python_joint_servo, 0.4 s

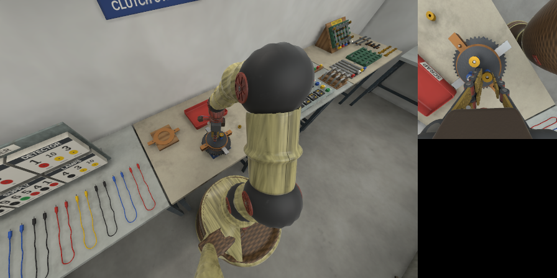R joints 21 -7 35 115 0 37 105, 403 -139 150, 0 0 -100, -81 58 0, 25. Torso joints 253. Camera 33 152 880, 44 -30 -85, -55 -83 0
arm.servo_j([0.358, -0.123, 0.608, 2.011, -0.006, 0.644, 1.839])
arm.gripper.move(0.025)
torso.move(0.253)

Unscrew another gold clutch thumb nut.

arm.servo_j([0.365, -0.123, 0.606, 2.013, 0.007, 0.642, 0.937])
arm.gripper.move(0.015)
